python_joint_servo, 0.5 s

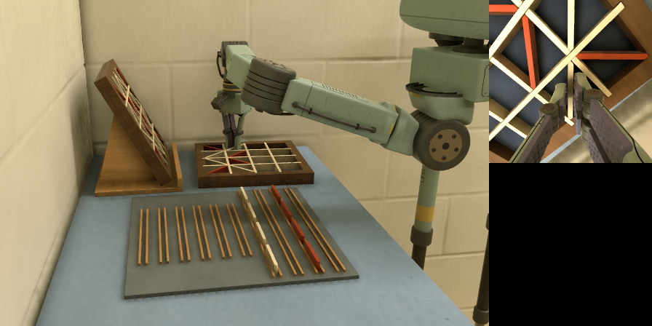R joints 14 108 89 89 72 91 -135, 497 -476 860, 0 0 -100, 52 -85 0, 8. Torso joints 561. Base. Camera 956 851 1281, -33 -89 -32, -94 34 0
arm.servo_j([0.245, 1.878, 1.554, 1.561, 1.265, 1.585, -2.362])
arm.gripper.move(0.008)
torso.move(0.561)
base.move(0.000, 0.000, 0.000)

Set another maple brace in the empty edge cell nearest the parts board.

arm.servo_j([0.224, 1.902, 1.517, 1.559, 1.239, 1.620, -2.293])
arm.gripper.move(0.018)
